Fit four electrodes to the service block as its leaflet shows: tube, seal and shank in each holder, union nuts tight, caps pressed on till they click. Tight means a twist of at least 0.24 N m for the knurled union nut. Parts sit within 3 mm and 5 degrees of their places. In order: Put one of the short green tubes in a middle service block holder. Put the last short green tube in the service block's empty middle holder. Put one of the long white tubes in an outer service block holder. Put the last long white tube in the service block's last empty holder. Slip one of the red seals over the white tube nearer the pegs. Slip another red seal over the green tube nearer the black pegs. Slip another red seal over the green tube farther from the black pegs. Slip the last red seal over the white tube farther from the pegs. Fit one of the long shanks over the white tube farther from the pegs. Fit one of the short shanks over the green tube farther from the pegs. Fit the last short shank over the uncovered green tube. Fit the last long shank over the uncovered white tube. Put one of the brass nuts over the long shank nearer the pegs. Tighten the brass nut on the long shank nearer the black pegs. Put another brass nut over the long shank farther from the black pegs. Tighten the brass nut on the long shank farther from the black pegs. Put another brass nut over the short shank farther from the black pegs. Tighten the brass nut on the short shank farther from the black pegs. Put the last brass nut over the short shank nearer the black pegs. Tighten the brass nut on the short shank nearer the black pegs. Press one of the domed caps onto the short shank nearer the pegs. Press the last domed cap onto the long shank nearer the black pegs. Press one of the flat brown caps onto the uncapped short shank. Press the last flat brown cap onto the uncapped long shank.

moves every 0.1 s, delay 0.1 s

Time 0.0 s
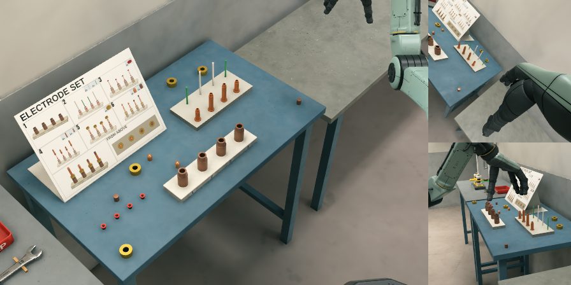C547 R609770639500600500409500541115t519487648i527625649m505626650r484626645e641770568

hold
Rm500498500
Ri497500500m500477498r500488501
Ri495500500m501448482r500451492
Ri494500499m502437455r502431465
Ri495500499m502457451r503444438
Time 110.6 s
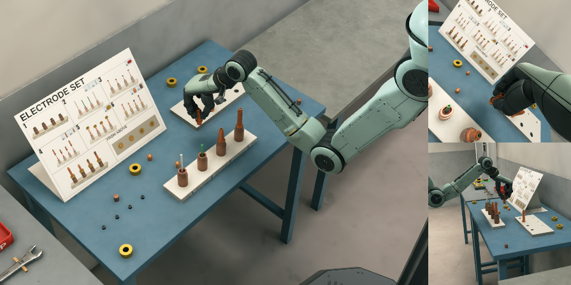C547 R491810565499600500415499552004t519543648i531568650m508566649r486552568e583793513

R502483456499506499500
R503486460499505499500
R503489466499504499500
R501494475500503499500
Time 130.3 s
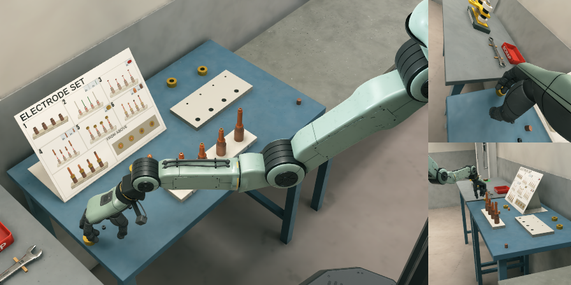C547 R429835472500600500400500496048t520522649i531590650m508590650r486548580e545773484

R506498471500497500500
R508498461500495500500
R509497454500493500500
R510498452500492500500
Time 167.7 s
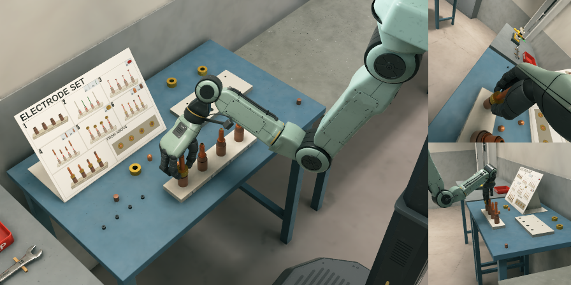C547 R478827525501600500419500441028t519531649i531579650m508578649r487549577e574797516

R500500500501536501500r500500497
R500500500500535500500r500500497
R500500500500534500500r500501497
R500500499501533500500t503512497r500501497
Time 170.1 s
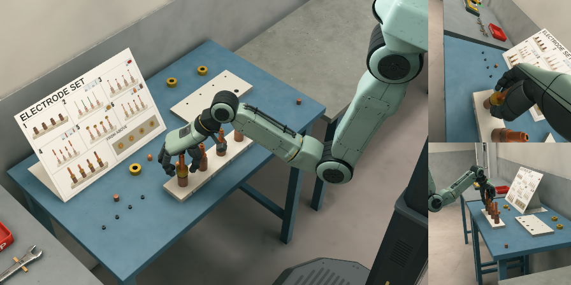C547 R478827525500600500401500489040t520527649i531586650m508586650r487548579e585800509

R500500500500467500500t500502500i499499500m500498500
R500500501500465500500t500505500i499496500m500495500
R500500501499466499500m500495500
R499499500499478499500t500504500i500496500m500495500
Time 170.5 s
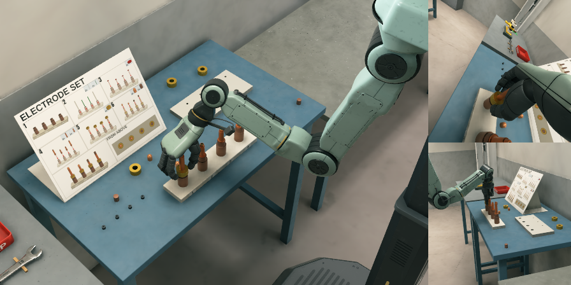C547 R479827525499600501419500441036t520529649i531584650m508584650r487548579e575797515

Rt500499500i500496500m500495500
Ri500496500m500495500
Ri500496500m500499500
R501501500500503500500t500505499i500500499m500498499
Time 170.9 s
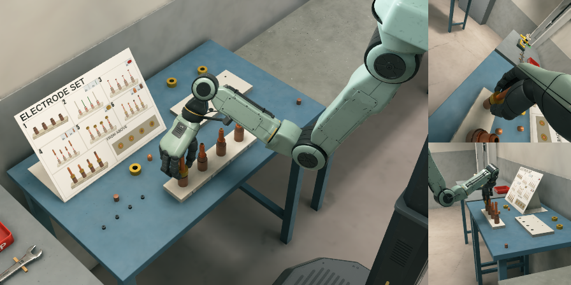C547 R478827525500600500432500427031t520529649i530580650m508578650r487548579e570796518

R501501501500516500500t500510498i500499499m500496498r500500498
R501500500500530499500t501513497i500497499m500495498r500500496
R501499499500536500500i499495500m499494498
R500500499501535501500t502512498i499494499r500500497
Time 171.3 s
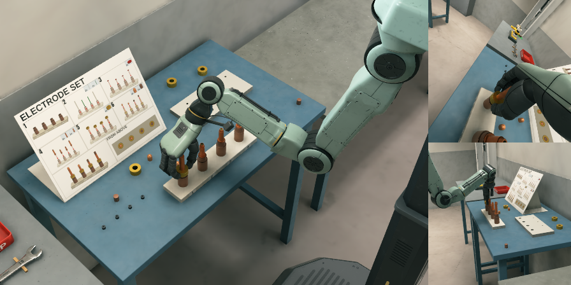C547 R478827525501600500416500445028t519532648i531580649m508578650r487549577e576798515

R500500499501533501500m500493498r500500497
R500500500500532500500r500500497
R500500500500531500500r500501497
R500500499501529500500r500501497
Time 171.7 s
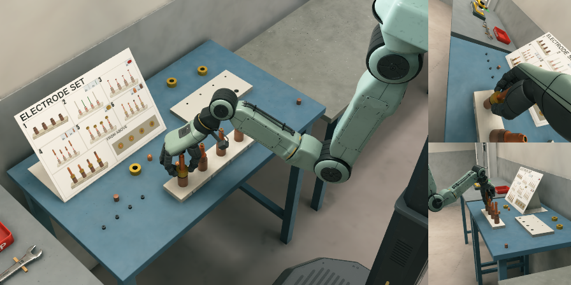C547 R479827525501600499400500494027t519532649i531579650m508578650r487549573e585800509

R500500499501529500500
R500500499501529500500t503512497r500501497
R500500499500529500500
R499500500500530500500
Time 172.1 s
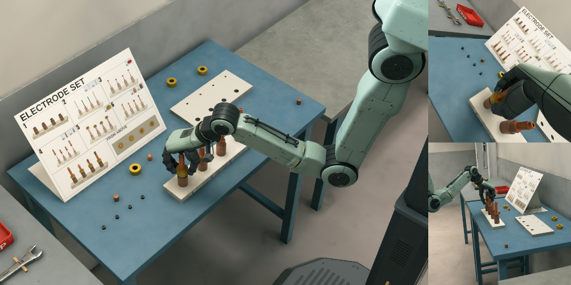C547 R479827525500600500408501538027t519532649i531579650m508578650r487550569e587801506

R499500500501531500500m499493497r500502499
R499500499501532500500t502509498i499496499m500495498r500501499
R499500499500534500500t500503500i500499500m500499500r500499500
R499499499500531500500t499500500i500501500m500501500
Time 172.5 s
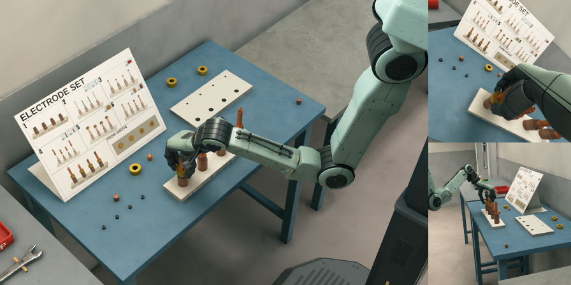C547 R479827525500600500435500576027t520531649i531579650m508577650r487552567e583800504

R499499499501505499500t500499500m500501500
R499500500500478499500i500501500m500501500
R501500501500468500500t501499500i500502500m500501500
R501500500500467500500t500498500i500504500m500503500
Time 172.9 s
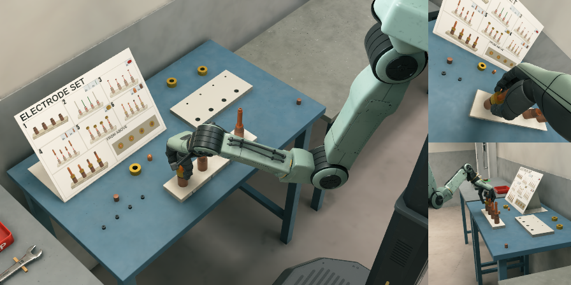C547 R478827525500600500442500582031t519529649i531580650m508580650r487550568e580799504

R500500500500468500500t500496499i500505500m500507499r500499504
R499500500500469500500m500506499r500499506
R500500500499470501500t500499500m500503500r500499507
R500500500499471501500r500499507
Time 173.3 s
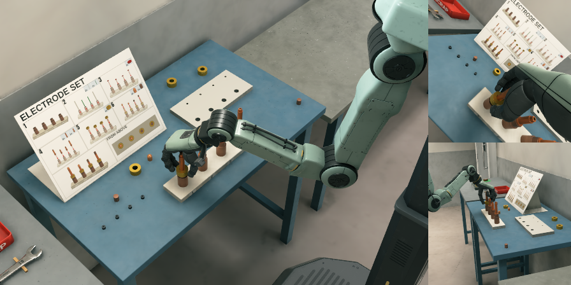C547 R478827525501600501410500544040t520526648i531585650m508586650r487549572e587800506

R500500500500472500500
R500500500500472500500r500500503
R500500501499471500500
R500500501499469500500r500500501
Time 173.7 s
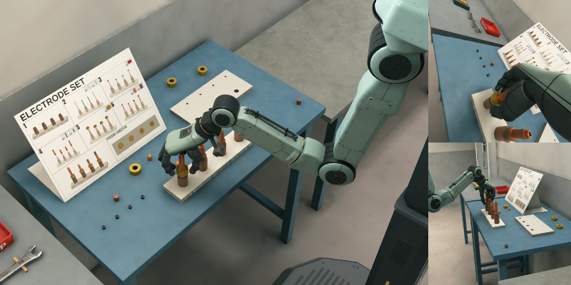C547 R478827525500600501400500501040t520526649i531585650m508586650r487548579e586800508

R500500500499468500500
R500500500500466500500t500502500i500499500m500498500
R500500501500464499500t500505500i500496500m500495500
R500500501499466499500i500496500m500495500
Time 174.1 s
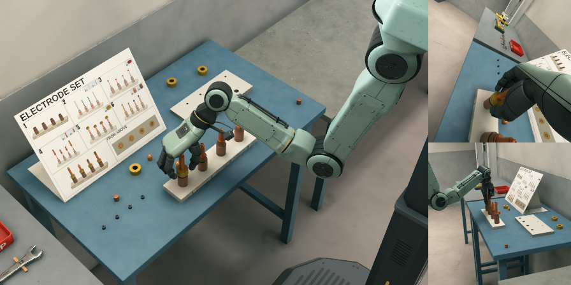C547 R478827525499600501412500453040t520527649i531585650m508586650r487548579e579798513

R500499500499479499500t500504500i500496500m500494500
Rt500499500i500496500m500494500
Ri500495500m500494500
R501500500500500500500t500503499i500499500m500499499
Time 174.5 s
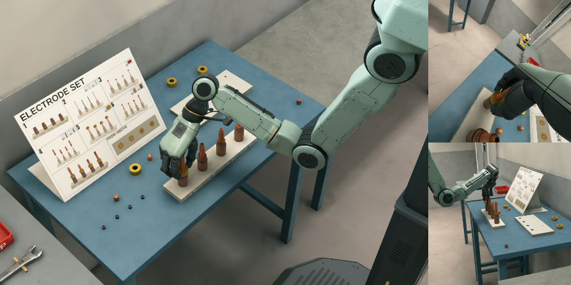C547 R478827525500600500432500427031t520530649i531581650m508579650r487548579e571796518

Rt500509499i499498499m500497498r500501498
Rt501513497i499496498m500495497r500500496
Rt501512497i499494498m500493497
Rt501512497i499493498m500492497r500500497
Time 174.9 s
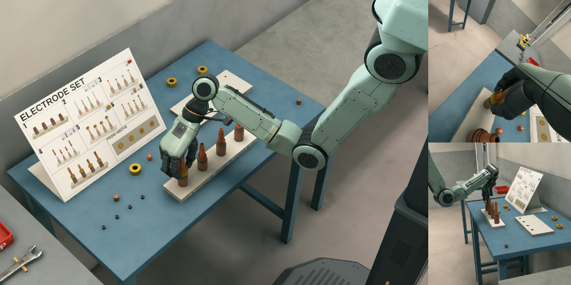C547 R478827525500600500432500427029t520532648i531580650m508579650r487549577e571796518

R500500499500509499500r500500497
R500500500500524499500r500500497
R500500500500534500500i499494499m499493498r500501497
R501500499500536501500r500501497
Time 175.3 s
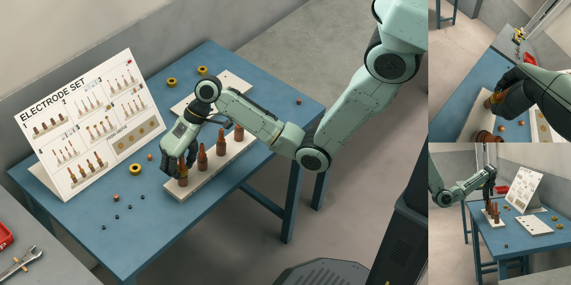C547 R478827525501600500420501440028t520532648i531579649m509578650r487548573e574797516

R501500499501534501500
R500500500501532500500r500501497
R500500500500531500500
R500500500500530501500
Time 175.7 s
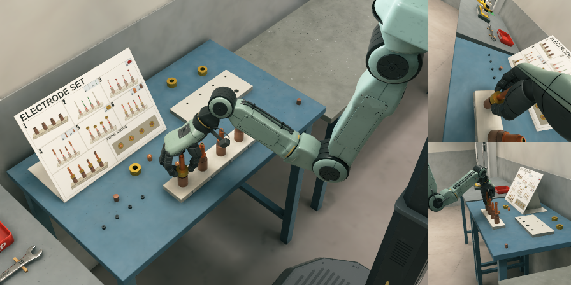C547 R478827525501600500401501488028t519532648i530579650m508578650r487550570e584800510

R500500500501529501500r500502499
R500500500501529500500
R500500500500529500500
R499500500500529500500
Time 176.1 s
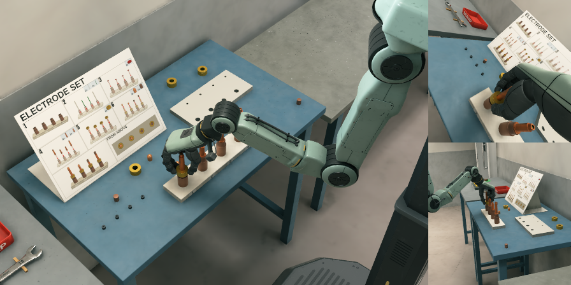C547 R479827525500600500406500533028t518532648i530579650m508578650r487552568e588801506

R499500500501530500500
R499500499501532499500
R499500499500533499500t503506499i500497499m500497499
R499500500500535500500t501500500i499500500m500501500
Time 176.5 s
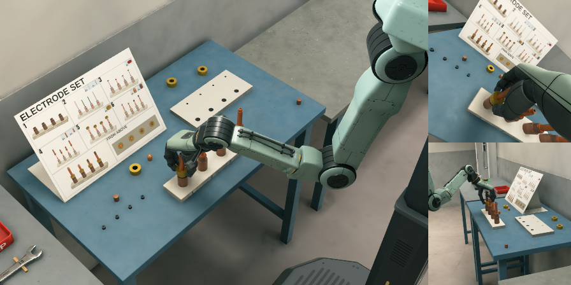C547 R479827525500600500431500572027t516532648i531579650m508577650r487552568e584800504

Rt501499500i500501500
R500500499500490499500i500502500
R500500500500470499500t502500500m500501500
R500499500500466500500t501499500i500502500
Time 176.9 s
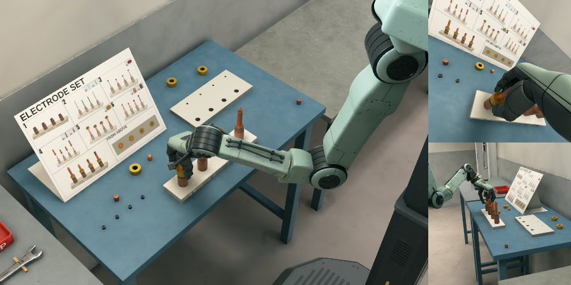C547 R478827525500600500448500585031t516530648i531580650m508579650r487552568e579799503

R500499500500468500500t500496500i500504500m500504500
R500500500499469500500t500496500
R500501500499470501500t501498500m500504500r500499503
R500500500500471501500t502500500i500501500m500503499r500498506
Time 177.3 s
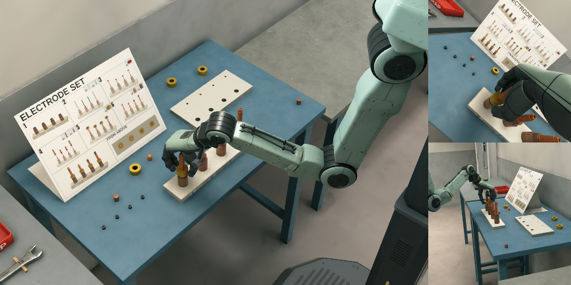C547 R478827525501600500413501550037t517527648i531584650m508582650r487552568e586800506

R501500500500471500500i500501500r500499506
R500500501499471500500m500501500r500499506
R500500501499471500500r500498505
R500500500499470500500t501500500r500498505
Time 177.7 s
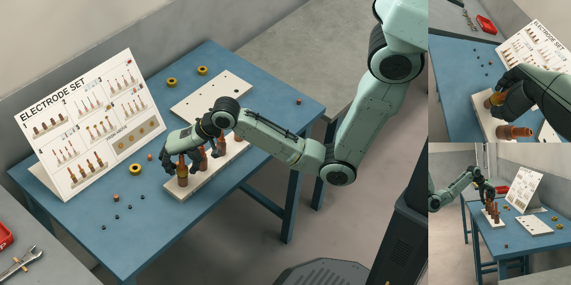C547 R479827525500600500400500507040t518526648i531585650m508585649r487550575e587800508

R500500500499468500500
R500500500499467500500
R500500500500466500500t500502500i500498500m500497500
R500500500500464500500t500504500i500496500m500495500
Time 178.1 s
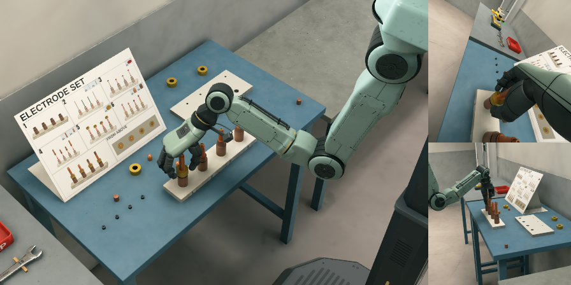C547 R479827525500600500409500459040t519526648i531585650m508586650r487548580e580799513

R500499501499471499500m500495500
R500499501499486499500t500503500i500496500m500495500
R500500500t500503500i500496500m500495500
Rt500498500i500496500m500495500
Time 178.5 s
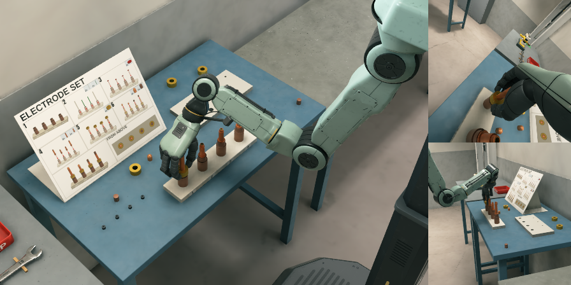C547 R478827525499600500432500427031t519530648i531581650m508580650r487548580e571796518

Rt500501500i499500500m500499499
Rt501507499i499499499m500498498r500500498
R501500500500502500500t501512498i499496499m500495498r500500496
R501500500500510500500t501507499i500497499m500496499
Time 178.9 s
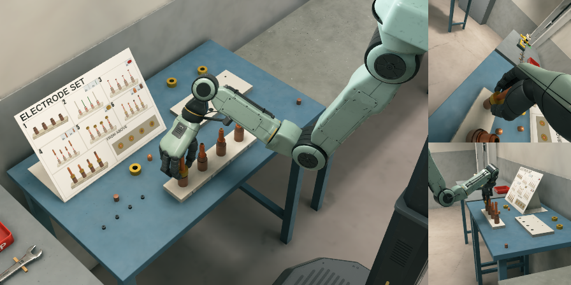C547 R478827525500600500432500427029t519530648i530580650m508578650r487548579e570796518

R500500500500519500500t501507499i500496499m500495499r500500496
R500500500500522500500i500496499r500500497
R500500500500521500500t503509498i499495499m500494498r500500497
R500500500500513500500t504510498m500493497r500501497
